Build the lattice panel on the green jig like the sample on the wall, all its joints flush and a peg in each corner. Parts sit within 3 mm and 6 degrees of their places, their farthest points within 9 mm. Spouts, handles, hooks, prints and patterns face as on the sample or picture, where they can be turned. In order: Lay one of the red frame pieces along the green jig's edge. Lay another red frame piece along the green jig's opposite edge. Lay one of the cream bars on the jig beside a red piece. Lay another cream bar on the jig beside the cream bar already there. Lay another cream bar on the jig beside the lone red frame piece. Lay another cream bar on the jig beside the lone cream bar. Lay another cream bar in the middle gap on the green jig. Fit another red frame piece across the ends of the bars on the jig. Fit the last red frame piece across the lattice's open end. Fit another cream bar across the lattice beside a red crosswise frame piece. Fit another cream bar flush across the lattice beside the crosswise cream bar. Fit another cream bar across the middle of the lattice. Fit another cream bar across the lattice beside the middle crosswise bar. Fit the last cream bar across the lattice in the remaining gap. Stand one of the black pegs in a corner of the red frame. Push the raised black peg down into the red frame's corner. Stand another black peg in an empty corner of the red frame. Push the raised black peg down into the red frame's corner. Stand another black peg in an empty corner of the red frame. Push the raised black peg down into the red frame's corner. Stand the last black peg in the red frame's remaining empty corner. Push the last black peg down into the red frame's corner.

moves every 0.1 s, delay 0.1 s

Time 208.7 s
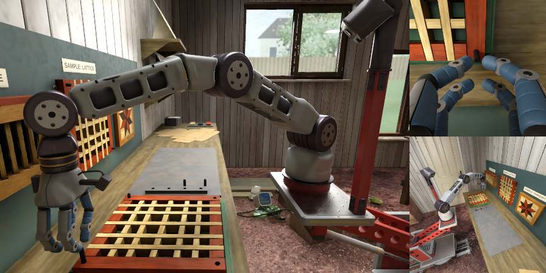C513 R434577352501600500499500400009t519488647i518513647m482512647r482488647e513496400

R500502500t500505500i500495500m500495500r500506500
R500502501t500505500i500495500m500495500r500506500
R500503501t500504500i500495500m500495500
R500504500t500503499i500495498m500495498r500506498
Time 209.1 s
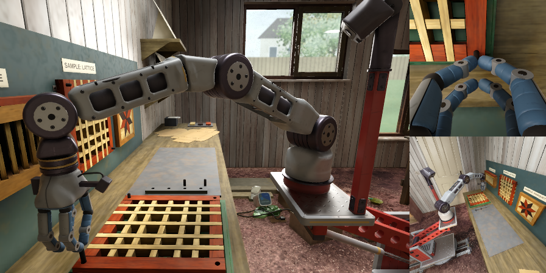C513 R434577352501600501499501400000t519493647i518508647m482508647r482493647e513497400

R500506501t500513494i500481491m500480490r500520490
R500507502t500517491i500476487m500475486r500525486
R500508502t500512494i500484492m500483491r500517491
R500510502t500506497i500490496m500490495r500510495
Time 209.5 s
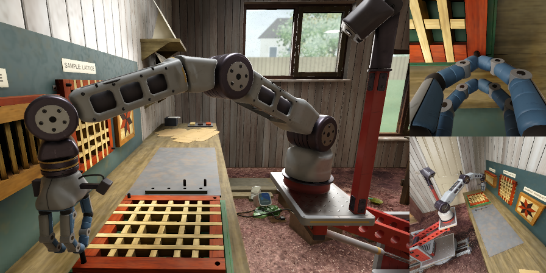C513 R434578352501600500499500400000t519496646i518507646m482506647r482495647e513497400

R500512501t500505498i500491496m500491496
R500513501
R500513501
hold
